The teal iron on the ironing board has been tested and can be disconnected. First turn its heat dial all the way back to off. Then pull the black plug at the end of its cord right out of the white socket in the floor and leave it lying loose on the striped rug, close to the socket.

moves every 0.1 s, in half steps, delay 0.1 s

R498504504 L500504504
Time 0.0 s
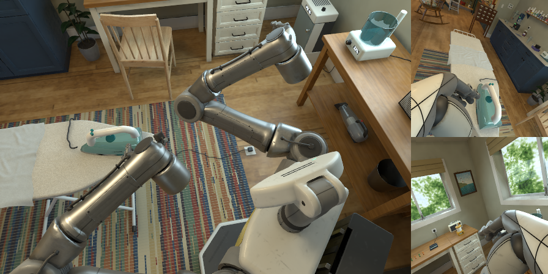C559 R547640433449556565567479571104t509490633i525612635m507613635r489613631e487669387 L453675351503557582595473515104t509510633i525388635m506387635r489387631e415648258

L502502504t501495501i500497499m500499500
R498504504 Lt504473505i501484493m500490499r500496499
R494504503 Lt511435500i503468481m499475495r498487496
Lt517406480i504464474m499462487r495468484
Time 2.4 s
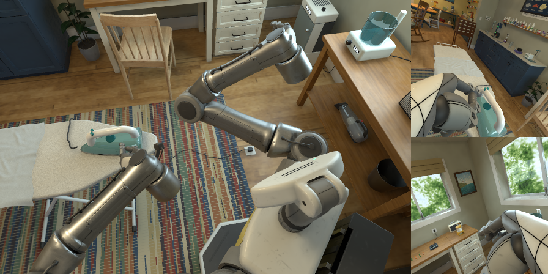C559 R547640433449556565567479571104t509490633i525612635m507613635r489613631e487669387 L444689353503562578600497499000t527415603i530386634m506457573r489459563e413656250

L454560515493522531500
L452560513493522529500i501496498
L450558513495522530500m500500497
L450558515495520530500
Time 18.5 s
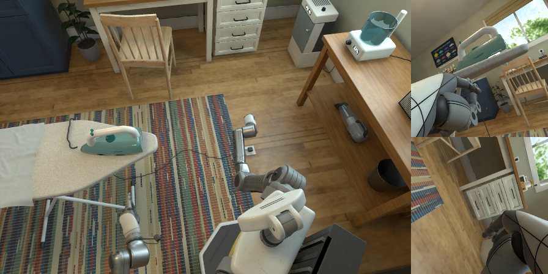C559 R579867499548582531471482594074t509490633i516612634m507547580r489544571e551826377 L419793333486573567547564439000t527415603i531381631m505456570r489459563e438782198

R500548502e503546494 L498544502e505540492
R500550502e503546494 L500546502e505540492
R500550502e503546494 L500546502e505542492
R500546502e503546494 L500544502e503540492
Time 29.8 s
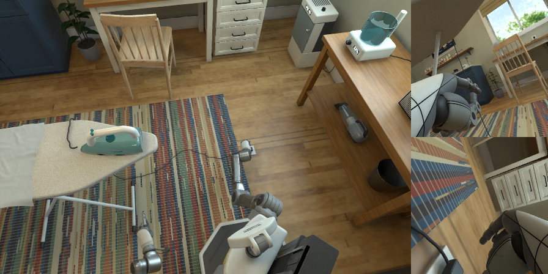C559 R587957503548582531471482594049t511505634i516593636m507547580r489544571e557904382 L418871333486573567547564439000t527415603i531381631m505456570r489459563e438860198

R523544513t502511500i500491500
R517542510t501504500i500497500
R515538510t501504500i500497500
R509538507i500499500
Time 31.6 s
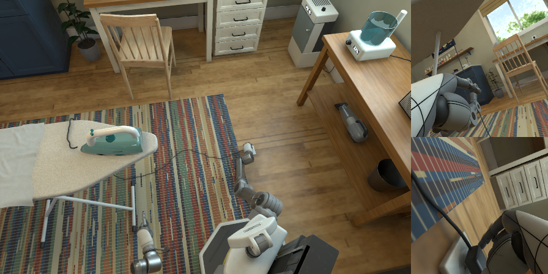C559 R592971505548582531470482594033t513517634i516585636m507547581r489544572e559900391 L418871333486573567547564439000t527415603i531381631m505456570r489459563e438860198

hold
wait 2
Rt501504500i500496500
Rt501505500i500495500
Ri500495500
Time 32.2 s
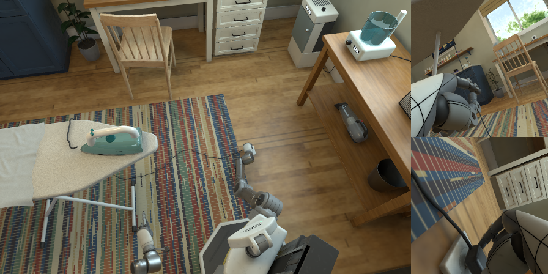C559 R592971505548582531470482594031t513518634i516583636m507547581r489544572e559900392 L418871333486573567547564439000t527415603i531381631m505456570r489459563e438860198

Rt501503500i500495500
Rt501503500i500495500
Ri500495500
Rt501503500i500494500
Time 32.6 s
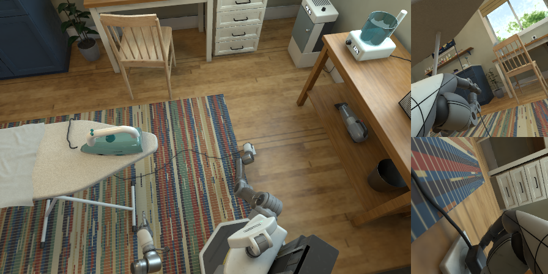C559 R592971505548582531470482594023t514523634i517578636m507547581r489544572e559900392 L418871333486573567547564439000t527415603i531381631m505456570r489459563e438860198

Rt501503500i500500499
Rt501504500
hold
Rt501504500i500501500
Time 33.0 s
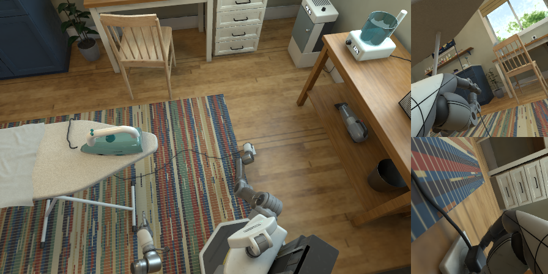C559 R592971505548582531470482594020t515526634i517578635m507547581r489544572e559900392 L418871333486573567547564439000t527415603i531381631m505456570r489459563e438860198

Rt500510498i501488498m500500498r500500498
Rt502523493i503474493m500500496r500500497
Rt503533487i505464487r500500497
R500504502t503533487i505466487m500500497r500500497
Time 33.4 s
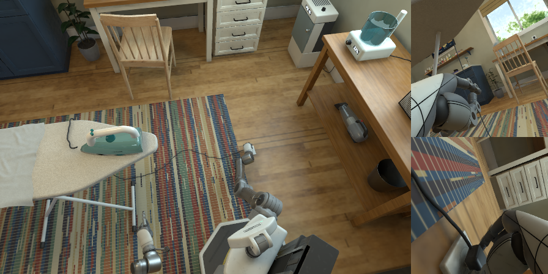C559 R592971505548582531470482594017t515528634i517575635m507547578r489544570e559900392 L419871333486573567547564439000t527415603i531381631m505456570r489459563e438860198

R500500502t503534487i505465487m500500497r500500497
R500494502500502498500t503534487m500500497r500500497
R500488502t503533487i504465486m500500497r500500497
R496482504t503531488i501463485m500500497r500501497
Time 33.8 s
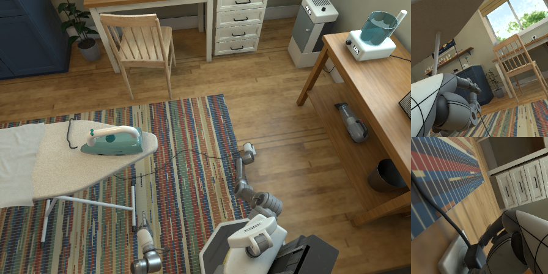C559 R593970505548582531471482594015t515531633i522577636m507547574r489544566e559901390 L418871333486573566547564439000t527415603i531381631m505456570r489459563e438860198

R496474504t503531488m500500497r500501497
R498476502t503532488m500500497r500501497
R498480502t504533487i507465486m500500497r500501497
R498484502t504533487m500501497
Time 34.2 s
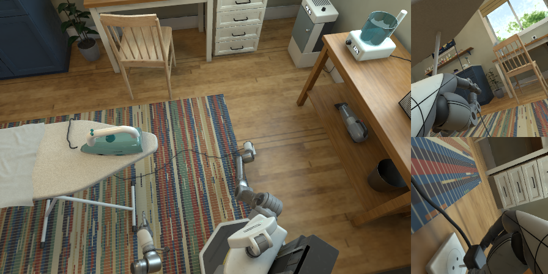C559 R592964505549582531471482594016t515529634i515575635m507547571r489545562e561903387 L418871333486573567547564439000t527415603i531381631m505456570r489459563e438860198

Rt504533487r500501498
Rt503533487r500501499
Rt503533487m500501499
Rt503533487
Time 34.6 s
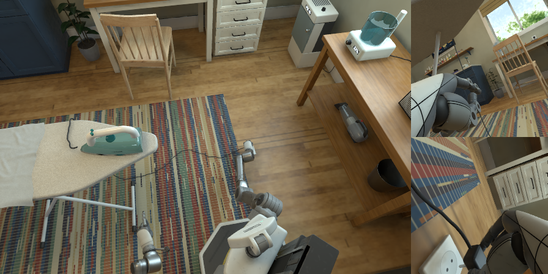C559 R592962505549582531471482594016t515529634i515575635m507548568r489546560e561903386 L418871333486573567547564439000t527415603i531381631m505456570r489459563e438860198

R492504499t503533487
R475504493t503533487
R453506485t503534487
R438506479t503534487
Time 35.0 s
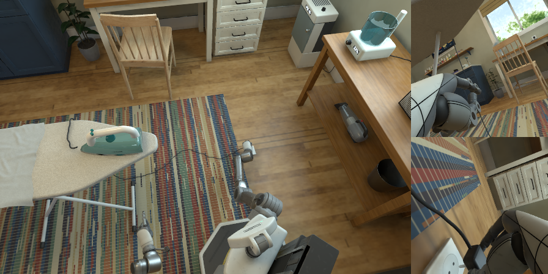C559 R587962504548582531471482594017t515529634i515575635m507549567r489546560e557903384 L418871333486573567547564439000t527415603i531381631m505456570r489459563e438860198

R426506476t503534487
R420506473500500500500t503534487
R421508471t502533487
R421508471t502533487
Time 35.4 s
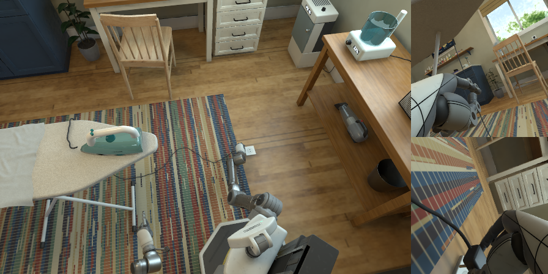C559 R571962498548582531471482594017t515529634i515575635m507549567r489546560e546902378 L418871333486573567547564439000t527415603i531381631m505456570r489459563e438860198

R424512476t502534487e449490472
R432520479t502534487e460492480
R449530484t502534487
R471540489t502534487
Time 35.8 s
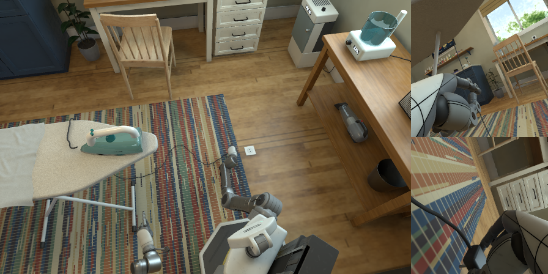C559 R558965493549582531471482594017t515529634i515575635m507549567r489546560e539901374 L418871333486573567547564439000t527415603i531381631m505456570r489459563e438860198

R486540497t502534487
R496538500t502534487
R498528502t502534487
R500518502t501534487
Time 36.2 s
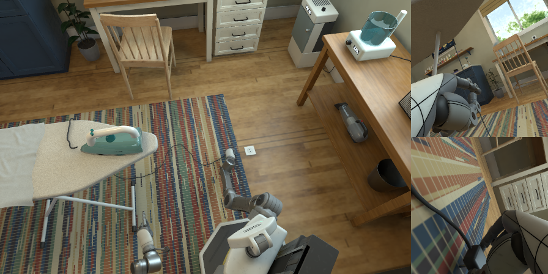C559 R556970492549581531471482594017t515529634i516575635m507549567r489546560e544903375 L418871333486573567547564439000t527415603i531381631m505456570r489459563e438860198

Rt501534487
Rt501534487
Rt501534487
Rt501534487e504502496
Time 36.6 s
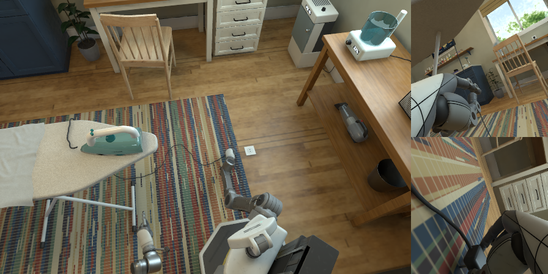C559 R556970493549581531471482594017t515529634i516575635m507549567r489546560e544903375 L418871333486573567547564439000t527415603i531381631m505456570r489459563e438860198

Rt501534487e523510494
Rt501534487e541516492
Rt501534487e549518493
Rt501534487e553516496
